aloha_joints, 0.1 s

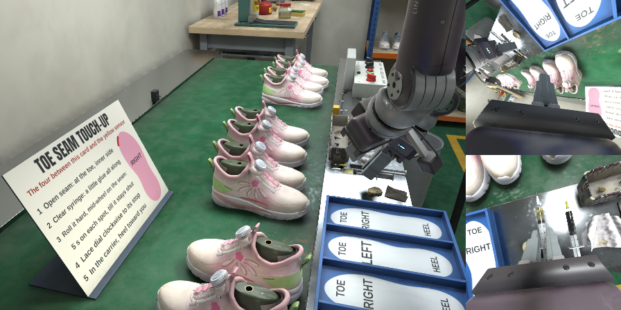R joints -58 50 55 82 -125 33 11, 312 28 37, 49 -6 -87, -11 -99 1, 16. L joints 36 56 0 123 -106 -41 21, 374 241 186, 23 -61 -76, 79 57 -22, 0. Torso joints 856. Base. Camera 448 915 512, 19 -87 -46, -98 -21 0
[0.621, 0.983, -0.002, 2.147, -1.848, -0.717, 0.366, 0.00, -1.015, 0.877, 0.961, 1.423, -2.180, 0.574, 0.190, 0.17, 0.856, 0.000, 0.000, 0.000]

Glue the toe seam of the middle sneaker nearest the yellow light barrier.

[0.621, 0.982, -0.001, 2.147, -1.847, -0.717, 0.365, 0.00, -1.015, 0.788, 0.957, 1.502, -2.155, 0.566, 0.164, 0.00, 0.856, 0.000, 0.000, 0.001]
